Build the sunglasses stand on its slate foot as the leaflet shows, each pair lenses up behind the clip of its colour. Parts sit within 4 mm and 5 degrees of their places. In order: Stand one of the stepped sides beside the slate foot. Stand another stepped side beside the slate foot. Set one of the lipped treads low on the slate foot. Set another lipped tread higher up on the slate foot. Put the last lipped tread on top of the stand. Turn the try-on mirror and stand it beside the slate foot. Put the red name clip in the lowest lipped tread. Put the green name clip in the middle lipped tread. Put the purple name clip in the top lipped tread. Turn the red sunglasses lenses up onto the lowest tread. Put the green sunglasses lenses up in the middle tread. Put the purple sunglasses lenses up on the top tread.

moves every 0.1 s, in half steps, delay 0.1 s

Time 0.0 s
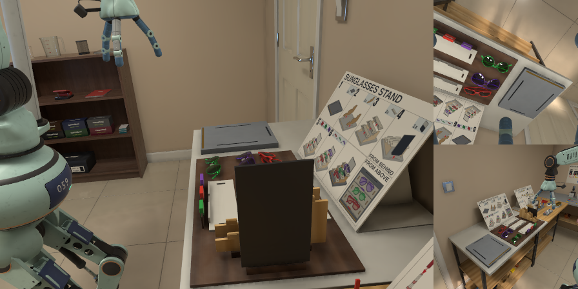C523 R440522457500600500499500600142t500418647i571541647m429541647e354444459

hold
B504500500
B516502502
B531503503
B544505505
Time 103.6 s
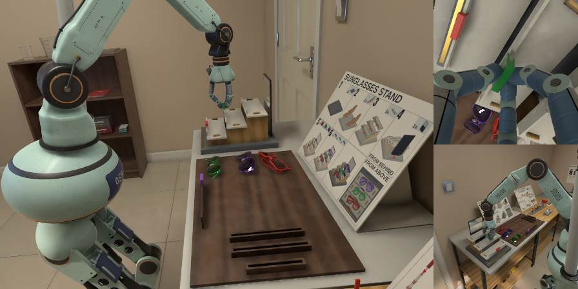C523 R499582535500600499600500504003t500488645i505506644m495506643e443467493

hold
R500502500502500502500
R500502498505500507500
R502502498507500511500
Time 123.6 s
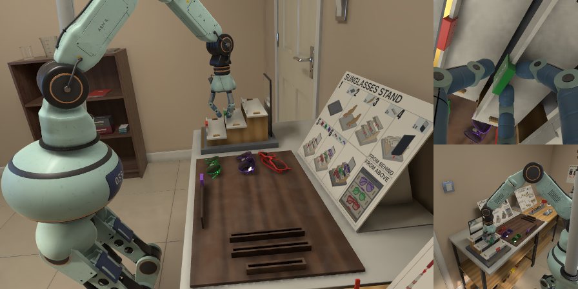C523 R500590534501600497600499500026t500478646i517511646m483511646e446471496

R500456496
R497436486
R494438461
R485456428500498500500
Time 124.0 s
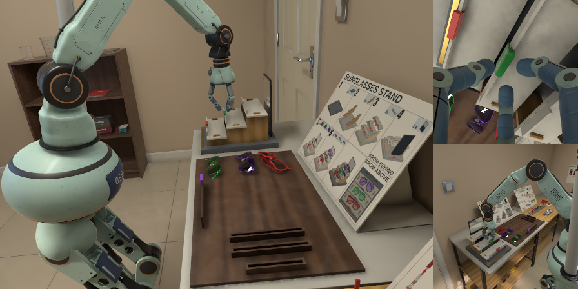C523 R499581533501600497600499500028t500478646i519511647m482511646e443466493

R480484403
R478504387
R475518375500498502500
R475526375
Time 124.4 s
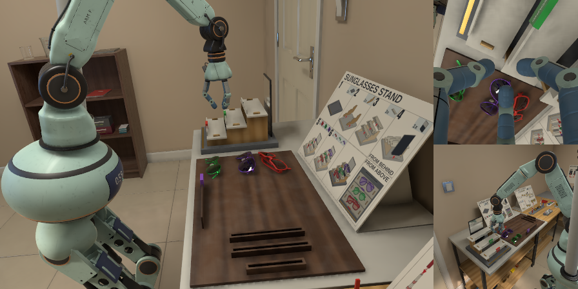C523 R495577510501600498600499501028t500478646i519511647m481511646e435457479

R475530375
R477530377500500500500
R477530375
R475530375500498502500
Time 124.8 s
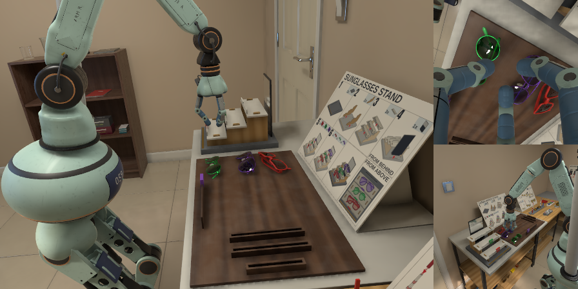C523 R491582486501600499600499502028t500478646i519511647m481511646e433455472

R475530377
R475530375
R476528381
R478528385500498500500
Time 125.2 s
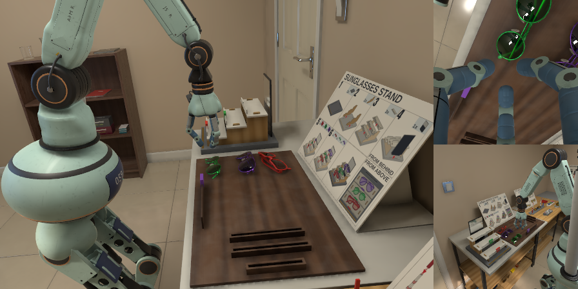C523 R485590456500600500600500503028t500478646i519511647m481511646e435456460

R483522408
R489516436
R494508465
hold
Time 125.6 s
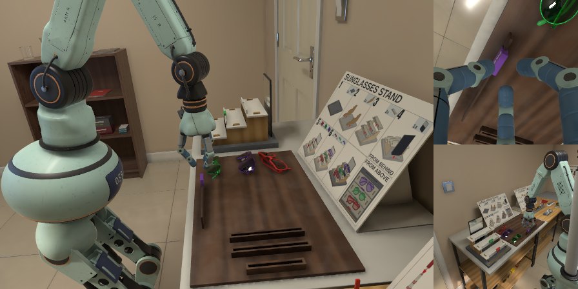C523 R481594438500600501600500504028t500478646i519511647m481511646e437458453

hold
hold
hold
R502512500
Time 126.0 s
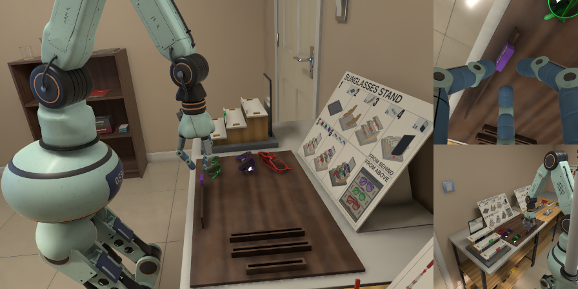C523 R481594438500600500600500504028t500478646i519511647m481511646e437458453

R502522500
R502534500
R502538502
R502534502
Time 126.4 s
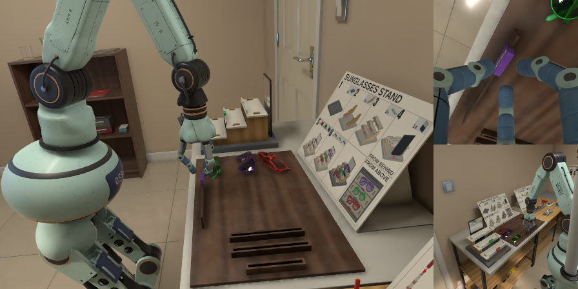C523 R481600438500600500600500504028t500478646i519511647m481511646e442461452

R500524500
R500512500
hold
hold
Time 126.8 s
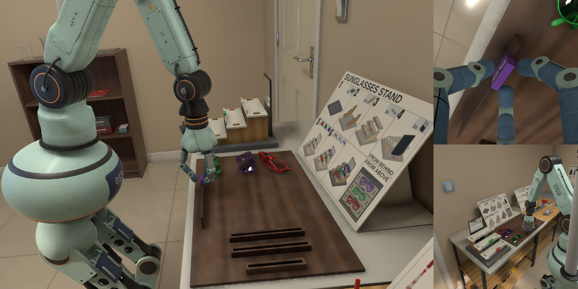C523 R482604438500600500600500504028t500478646i519511647m481511646e445463451

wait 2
Rt500505500i496498500m504498500
hold
Rt500505500i496498500m504498500
Rt500505500i495498500m504497500
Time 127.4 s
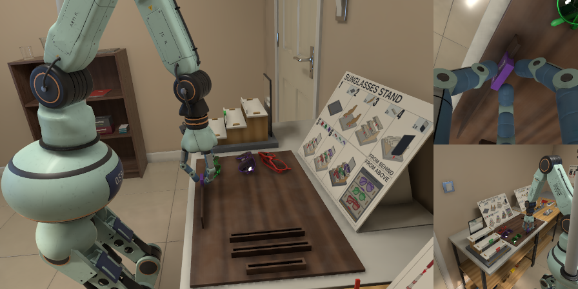C523 R482604438500600500600500504021t500482647i516509647m484510646e445463451

Rt500505500i495498500m504497500
Rt500505500i495497500
Rt500499500i495497500m504497500
Ri500499500m505497500
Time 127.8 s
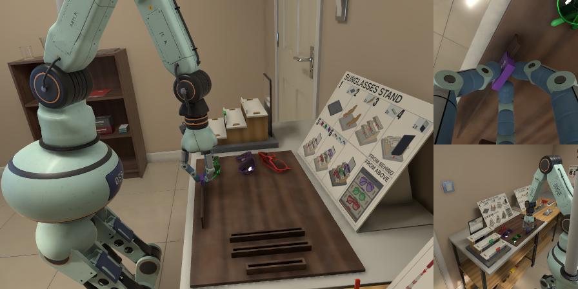C523 R482604438500600500600500504013t500486647i512508647m487508647e445463451

hold
Rt500503499i498498499m501499499
Rt500515493i483490489m515491489
Rt500526485i470482476m528483476
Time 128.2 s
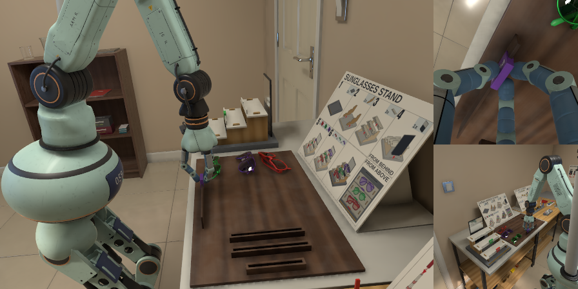C523 R482604438500600500600500504008t500485647i509506646m492506646e445463451

R500498500t500532478i465479466m534479466
R500486500i469480470m530480470
R500470500i468480468m530480469
R500450502
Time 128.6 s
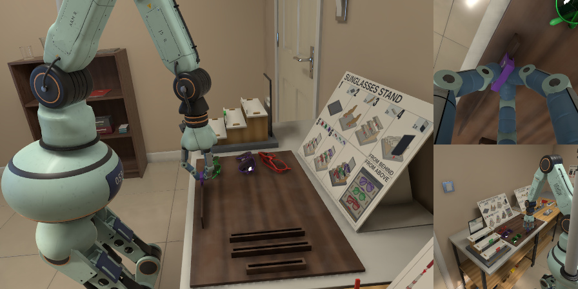C523 R482601438500600500600500504003t500487646i505505644m495505644e442461452

R503432506
R509428525
R519432550
R530438576
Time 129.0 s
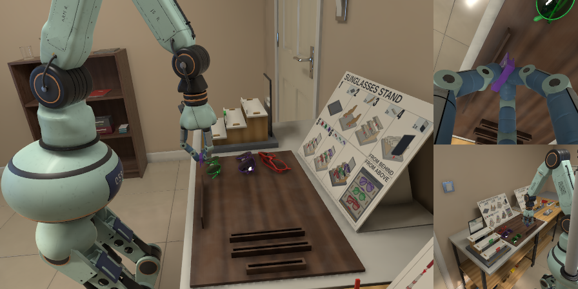C523 R484586444500600500600500504003t500487646i505506644m495506644e432454457

R538444595
R543462609500498500500
R544480617
R546492619
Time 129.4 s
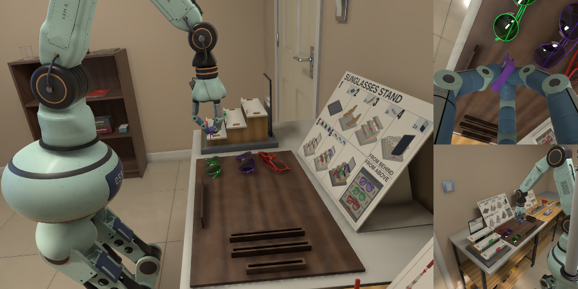C523 R491577463500600499600500505003t500487646i505506644m495506644e429453463

R548494622
R546496619
R546494621
R546496621
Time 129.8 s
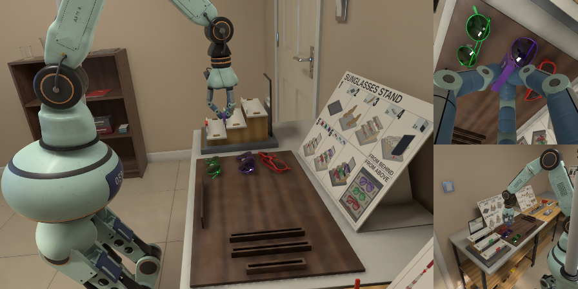C523 R501575489500600499600500505003t500487646i505506644m495506644e435456471

R548496622
R548496622
R546496617
R543498611
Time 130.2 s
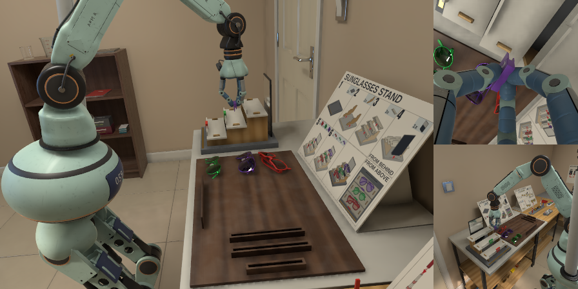C523 R510574515500600499600500505003t500487646i505506644m495506644e443463482

R538498600
R529498571
R519498546
R508500521
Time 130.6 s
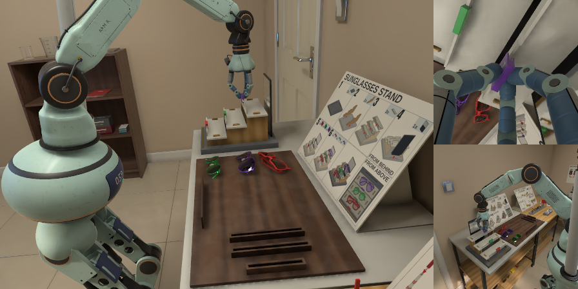C523 R518573535500600499600500505003t500487646i505506644m495506644e450473494

hold
hold
hold
hold
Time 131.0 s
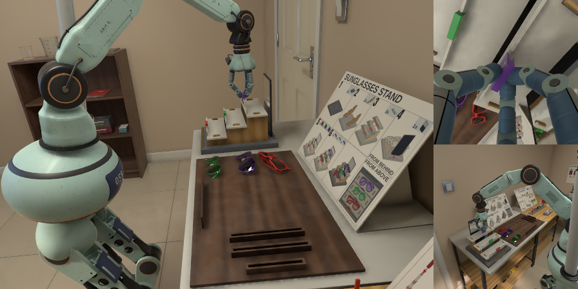C523 R518573535500600499600500505003t500487646i505506644m495506644e451474494

hold
hold
R502498500
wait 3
R498506500496500500500
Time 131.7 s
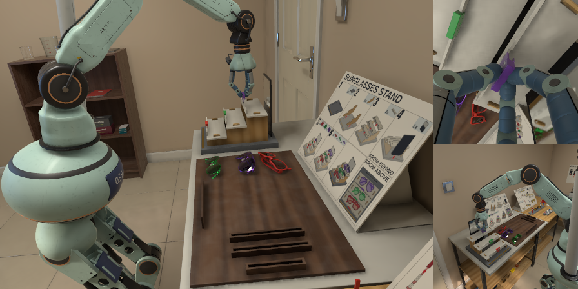C523 R518573535500600500600500505003t500487646i505506644m495506644e451474494

R498510500494502501500
R498514500
R500516500
R500516500
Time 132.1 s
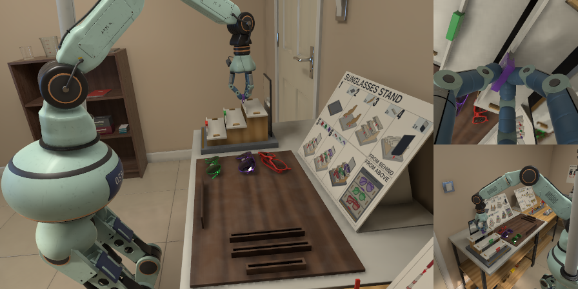C523 R518576535500600497600500504003t500487646i505506644m495506644e452475495

R500516500
R502510500
R504506500
R504508498
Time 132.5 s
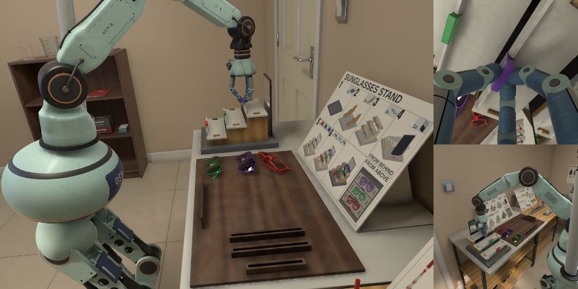C523 R518578535500600497600500504003t500487646i505506644m495506644e452476496

R500512498
R498512500
R500512500
R500508500
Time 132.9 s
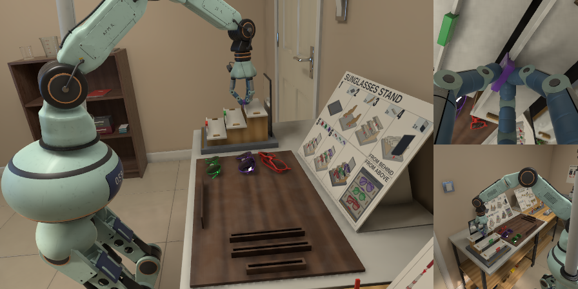C523 R518581535500600497600500504003t500487646i505506644m495506644e453477496

R500504500
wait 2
Rt500497498i500497497m499498498
Rt500489497i511504502m488504502
Rt500490497i521509508m480509508
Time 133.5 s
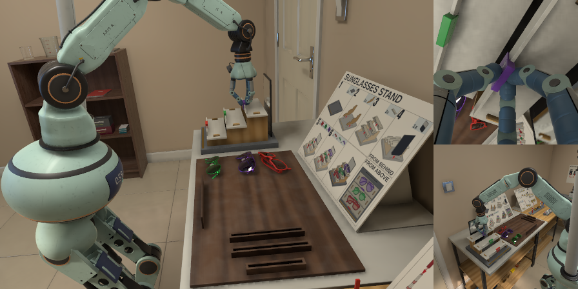C523 R518581535500600497600500504003t500487645i505506644m495506644e453477496

Rt500489496i520510507m480510507
Rt500493501i520511505m480511505
Rt500497504i521512503m479512503
Ri521512502m479512502
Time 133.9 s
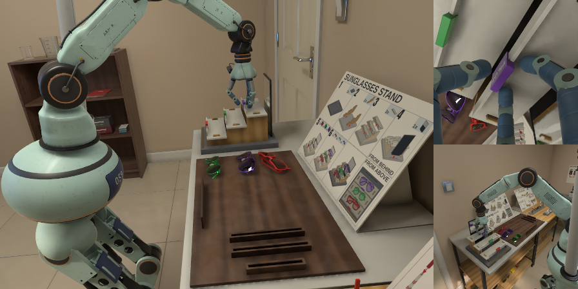C523 R518581535500600497600500504041t500474642i525514650m474515651e453478496

Rt500502503i521512501m479512500
Rt500502501i521513499m479512498
Ri521513497m479512495
Ri520513496m479512494
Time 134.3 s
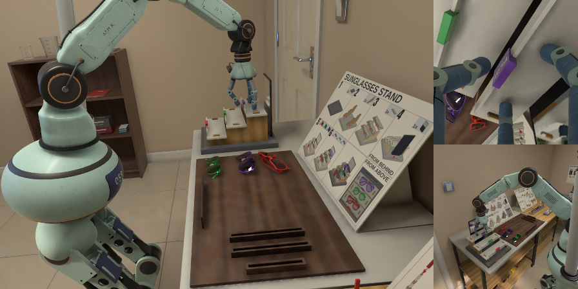C523 R518581535500600497600500504081t500474646i549528652m446531652e453477496

Ri520513494m480512492
Ri520512491m482511491
Rt500499500i520511490m487507493
Ri513507493m493504496
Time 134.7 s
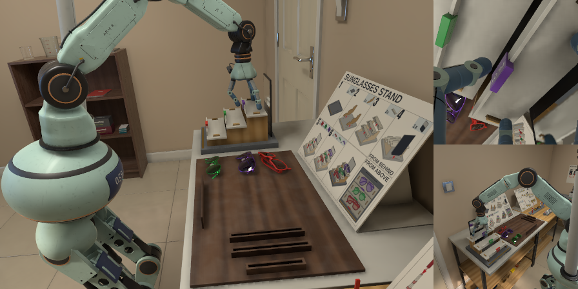C523 R518581535500600497600500504113t500475646i570541647m425543645e453478496

Ri507503496
Ri501500499
R500498500
R500484500
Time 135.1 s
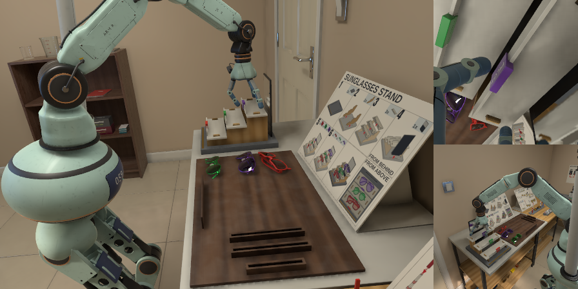C523 R518581535500600497600500504128t500474646i582548640m418547640e453478496

R500468500t500501499
R496444496500504500500t500502499
R493430489500512498500
R487434474500532498500
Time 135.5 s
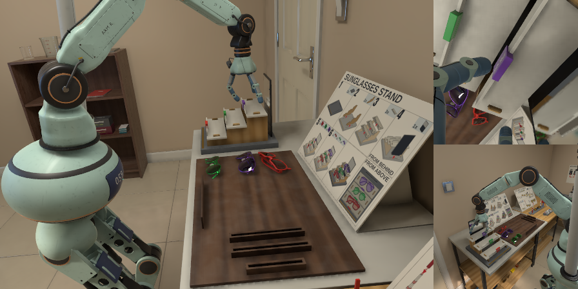C523 R518574535500600497600500503127t500475646i582547640m418547640e451475495

R480444460502550496500
R475452449502562496500
R472458445502568496500
R476464443504574496500
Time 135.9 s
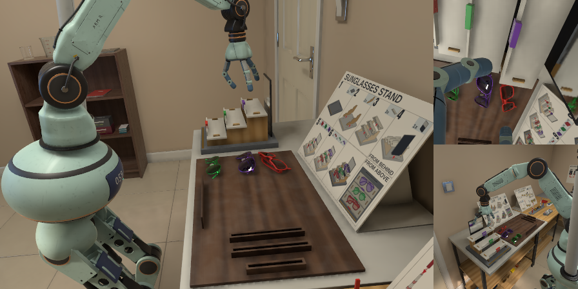C523 R514560526503600498593497464127t500475646i582547640m418548640e441463486

R484472440504578496500
R495488437504580496500
R506506440506576497500
R520524442506574497500
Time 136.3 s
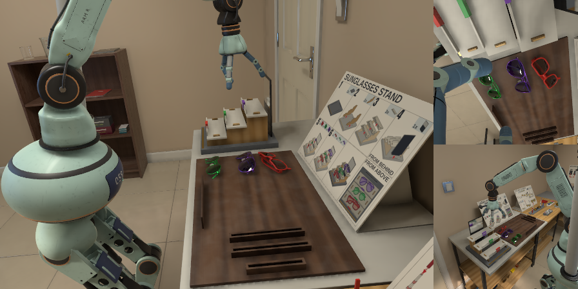C523 R511556514505600500563497422127t500476646i582547640m418548640e436458480

R530538443506574497500
R538548446506570497500
R542554448506566499500
R543556450508566499500
